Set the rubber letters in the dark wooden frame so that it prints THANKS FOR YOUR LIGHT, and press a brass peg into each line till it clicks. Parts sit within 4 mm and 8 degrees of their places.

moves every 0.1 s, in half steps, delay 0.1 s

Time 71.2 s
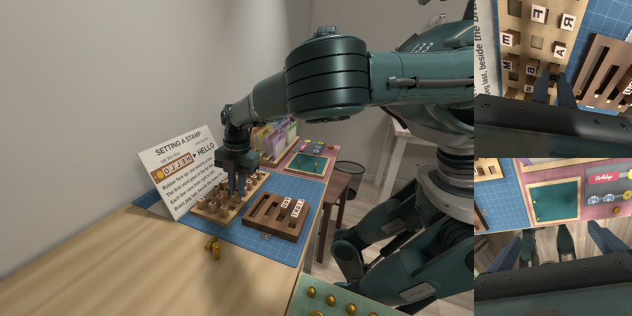C523 R568541447500600500539500592110e603501512 L498585385499600500588501453015e524505319

L556456447
L573480433
L579504431
L577520437
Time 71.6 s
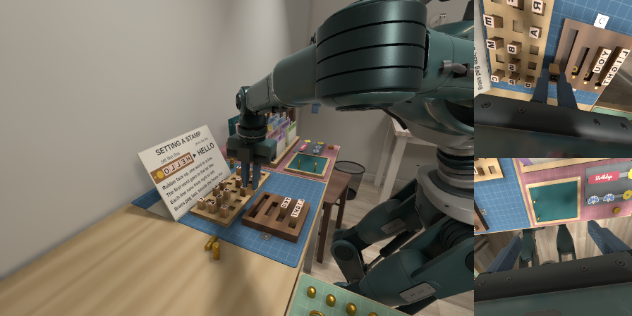C523 R568541447500600500539500592110e603501512 L509576375499600500588501453015e529500306

L567530454
L551536474
L533530488
L516516496
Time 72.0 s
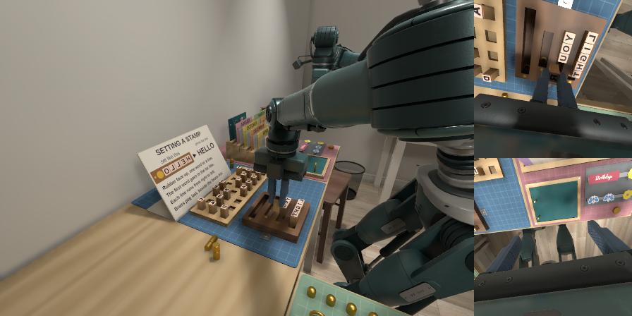C523 R568541447500600500539500592110e603501512 L523581366499600500588501453015e536503295

hold
hold
hold
L500502502
L500506502
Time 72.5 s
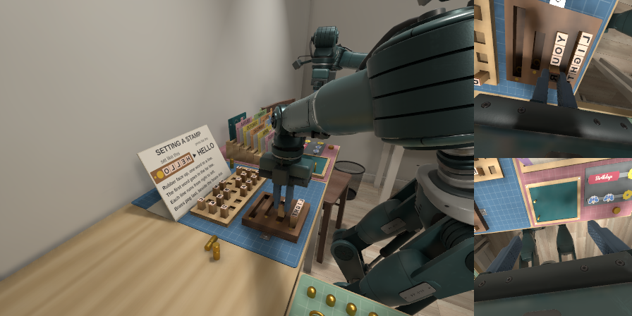C523 R568541447500600500539500592110e603501512 L525583365500600500588500453015e536504295

L500510502
L500510502e496496504
L500510502
L500510502
